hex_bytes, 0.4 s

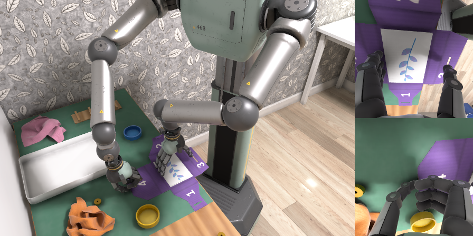R -217 926 692, 12 99 7, 85 -14 50, 0, tips 0 0 145, 23 11 108, 0 11 109, -23 11 108. L -28 910 810, 4 100 1, 86 -4 51, 126, tips 0 76 145, 23 -73 147, 0 -74 147, -23 -73 147. Base. Camera 1705, -1 64 77, 100 2 0

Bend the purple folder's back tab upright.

7F87FD817800800800FFF8008008008008008008008008008008008008189C88DD8218187FD000800800800800800800800800800800800800800800800
